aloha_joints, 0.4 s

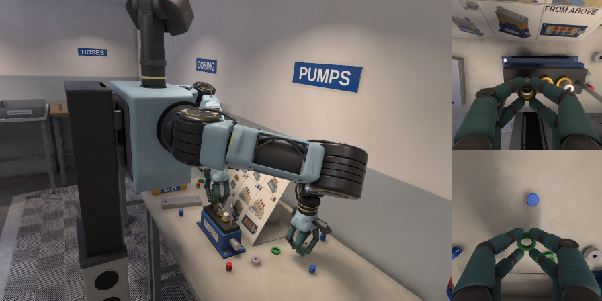R joints 84 46 -116 98 -99 61 56, 451 -215 844, 0 0 -100, -100 0 0, 7, tips 19 -12 131, 19 11 131, -19 11 131, -19 -12 131. L joints 92 22 -112 129 -102 73 18, 271 33 932, 0 0 -100, 0 -100 0, 5, tips 19 11 131, 19 -10 131, -19 -11 131, -19 11 130. Torso joints 745. Base. Camera -144 -723 1410, 48 82 -32, 87 -49 5
[1.603, 0.386, -1.949, 2.253, -1.782, 1.272, 0.321, 0.05, 0.019, 0.011, 0.131, 0.019, -0.010, 0.131, -0.019, -0.011, 0.131, -0.019, 0.011, 0.130, 1.471, 0.802, -2.026, 1.712, -1.732, 1.064, 0.969, 0.06, 0.019, -0.012, 0.131, 0.019, 0.011, 0.131, -0.019, 0.011, 0.131, -0.019, -0.012, 0.131, 0.745, 0.000, 0.000, 0.000]

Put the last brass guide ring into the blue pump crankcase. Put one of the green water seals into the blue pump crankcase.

[1.582, 0.377, -1.973, 2.239, -1.814, 1.258, 0.326, 0.03, 0.019, 0.011, 0.130, 0.019, -0.009, 0.130, -0.019, -0.009, 0.130, -0.019, 0.010, 0.130, 1.471, 0.802, -2.027, 1.713, -1.732, 1.064, 0.969, 0.04, 0.019, -0.011, 0.130, 0.019, 0.010, 0.130, -0.019, 0.010, 0.130, -0.019, -0.010, 0.130, 0.745, 0.000, 0.000, 0.000]
